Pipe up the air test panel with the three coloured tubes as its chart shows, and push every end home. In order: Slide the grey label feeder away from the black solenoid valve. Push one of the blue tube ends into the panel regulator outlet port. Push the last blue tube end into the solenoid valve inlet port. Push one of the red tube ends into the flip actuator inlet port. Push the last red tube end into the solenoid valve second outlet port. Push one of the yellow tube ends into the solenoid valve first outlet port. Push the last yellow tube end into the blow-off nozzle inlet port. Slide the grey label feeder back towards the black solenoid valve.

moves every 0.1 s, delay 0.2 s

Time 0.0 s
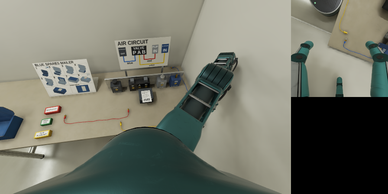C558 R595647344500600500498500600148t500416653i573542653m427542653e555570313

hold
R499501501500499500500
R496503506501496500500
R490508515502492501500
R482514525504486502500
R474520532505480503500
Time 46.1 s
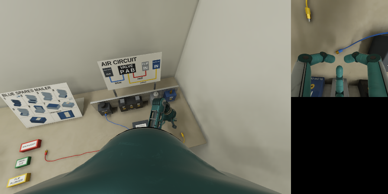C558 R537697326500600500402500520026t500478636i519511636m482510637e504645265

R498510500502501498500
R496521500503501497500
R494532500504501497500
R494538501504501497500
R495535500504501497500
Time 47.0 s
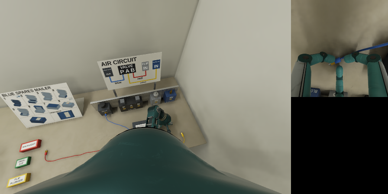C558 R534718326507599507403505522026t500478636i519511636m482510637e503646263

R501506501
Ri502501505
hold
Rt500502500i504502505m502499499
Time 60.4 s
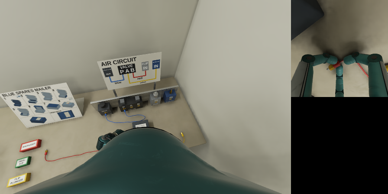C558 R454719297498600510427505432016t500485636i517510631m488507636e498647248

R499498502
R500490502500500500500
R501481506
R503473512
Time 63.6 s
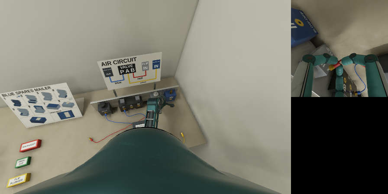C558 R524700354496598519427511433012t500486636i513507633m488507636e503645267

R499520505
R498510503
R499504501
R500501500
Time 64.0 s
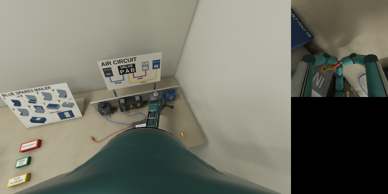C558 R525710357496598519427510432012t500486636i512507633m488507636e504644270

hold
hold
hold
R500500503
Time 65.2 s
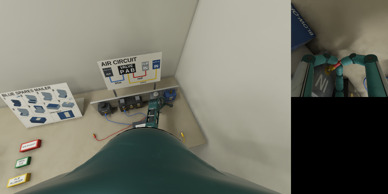C558 R524711361494597522427511432011t500486636i512507632m488507636e504643272

R499494503511500503500
R499494503511500502500
R499494504510500502500
R498494506508500502500
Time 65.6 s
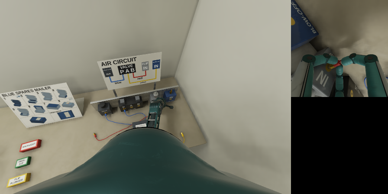C558 R523710361491593534427517434011t500486636i512507632m488507637e504645266

R498494509506500501500
R498494511
R497494513
R497493514
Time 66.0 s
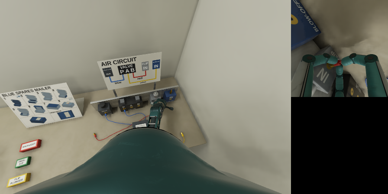C558 R523709362489590542426521436012t500486637i513507631m488507637e503646264

R497492514
R497491514
R497490513
R497490512
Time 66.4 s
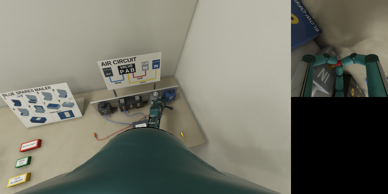C558 R523709363489590542426521436013t500486637i514508632m488507637e503645266

R498492509
R500497502
R502500496
R502501495
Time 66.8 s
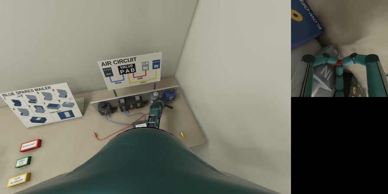C558 R523707364489590542426521436014t500485638i514508631m487507638e504646265

hold
hold
R500499499t500507496i500500502
R500497500t500502497i502501503m503498495
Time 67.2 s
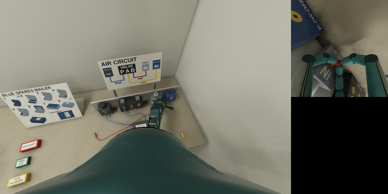C558 R523708363489589544427522436013t500485638i512507631m487507638e504646263

R500492498t500496499i505503504m497502497
R500485495500500500500t500494499i506504505m495503498
R501476488499501498500t500494500i506503504m494504500
R499469483498502497500i503502502
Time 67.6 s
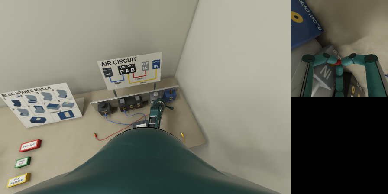C558 R523705362489589543426522436016t500483636i515508634m487508636e503646261

R488469480496500497500m498501500
R474474478495498497500
R460483476493495498500
R450493474491493499500
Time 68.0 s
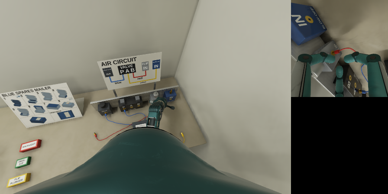C558 R520693355493591540427523436026t500479636i519511637m482511636e501647254

R446498474491493499500
R445500475492493499500
R445501476492493499500
R445501476493493499500
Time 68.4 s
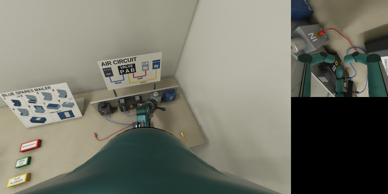C558 R499689343493596529434517427026t500479636i519511637m482511636e500647248

R445501476494493498500
R445501475494493498500
R445501475494494498500
R445501475494494498500
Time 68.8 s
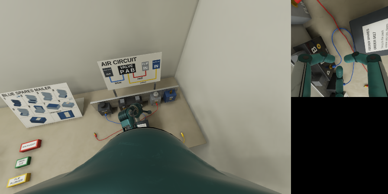C558 R476690332494598519442513420026t500479636i519511637m482511636e499647249

R444500475495494498500
R444500475495494497500
R444500475494494497500
R444500474494494498500
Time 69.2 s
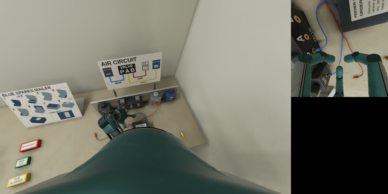C558 R452690320497599512450509414026t500479636i519511637m482511636e491647255

R444501474495494499500
R445502475496495500500
R448507476496495500500
R453512478496494501500
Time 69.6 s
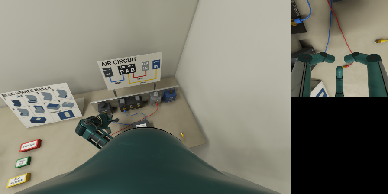C558 R428690308500600505457505410026t500479636i519511637m482511636e476643259

R465516483497496501500
R477516489498498501500
R489510495
hold
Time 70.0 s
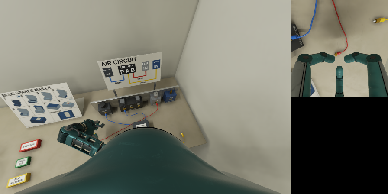C558 R411696300500600501463501407027t500479636i519511637m482511636e465639260

R501500500
R501500500
hold
hold
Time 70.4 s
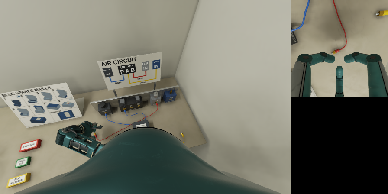C558 R409697299499600500464500407027t500479636i519511637m482511636e465639260

R499510501501501500500
R498522501503503501500
R497532501504504503500
R497538501505503504500
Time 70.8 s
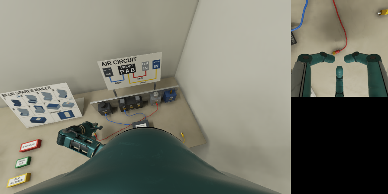C558 R408702299499600502462501408027t500479636i519511637m482511636e464638260

R498535501504503503500
R499528500503502502500
R499519500
R500512500
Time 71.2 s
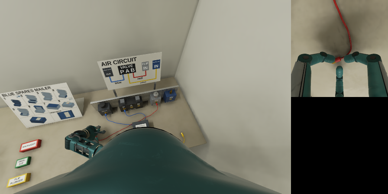C558 R407717300495600508458505410027t500479636i519511637m482511636e462637260

Ri500500502
R499506501
Ri501501504
Ri502501505
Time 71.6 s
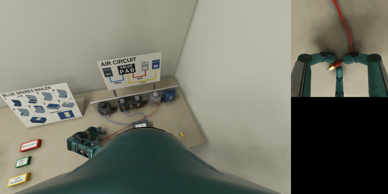C558 R407719300495600508458505409025t500479636i517510633m482511636e459636261

Rt500502500i504502505m501499500
Rt500505500i504502504m504498500
Rt500505500
Rt500504500m504498500
Rt500504500i504502504m504498500
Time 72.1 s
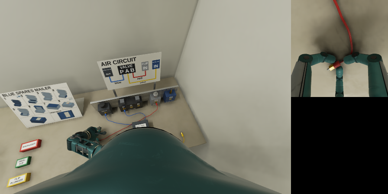C558 R407719300495600508458505409023t500482636i518510633m483510636e459636261

Rt500504500m504498500
Rt500499500m501500500
R500505500t500501499i500500503m503498498
Rt500503497i497498501m506497496
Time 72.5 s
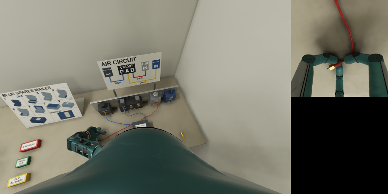C558 R407719300495600508458505409018t500486637i519511632m486508637e459636261

Rt500505497i496498501m508496495
hold
hold
R500498501
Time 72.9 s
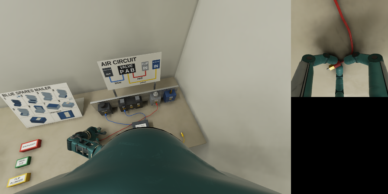C558 R407719300495600508458505409017t500486636i518510631m487507636e460636261

R500490501500500500500
R505481503i497498500
R510473506501501499500
R518470508501503499500
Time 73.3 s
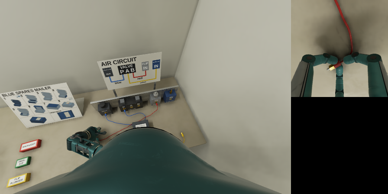C558 R408716300495600508458505409015t500486636i517510633m488507636e464638259

R522468511501504499500
R523468513501503500500t500505498i498499500m507496496
R523469513501503500500
R525474514501503500500
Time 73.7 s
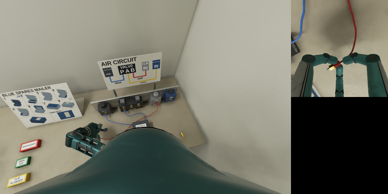C558 R415703304496599509454506411014t500486636i515509633m488507636e471642259

R528479515502503501500t500506497i498499499m508496495
R533486516502503501500
R536493518501504501500
R537498519501505500500
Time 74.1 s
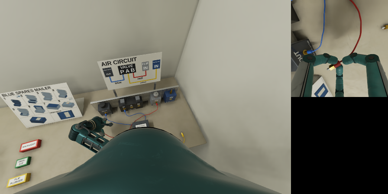C558 R427692310495599512450507414013t500486636i514508633m488507636e481644258

R537500519502505500500
R536501520502505501500
R536500520502505501500
R536500520502505500500
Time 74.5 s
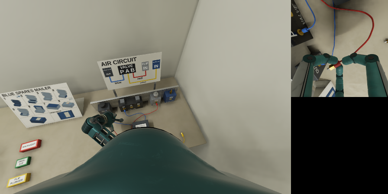C558 R443691319494599514444508417013t500486636i514508633m488507636e489646256

R536501520503505500500
R536500521503505501500
R535500521503505501500
R534500522503506500500
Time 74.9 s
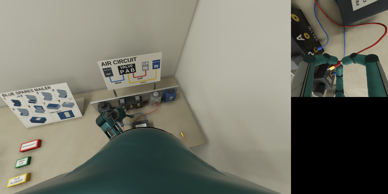C558 R458691328494598517438510422013t500486637i514508633m488507636e494647255

R534500524504506500500
R533502525504505500500
R531505524504505500500
R528512522504505500500
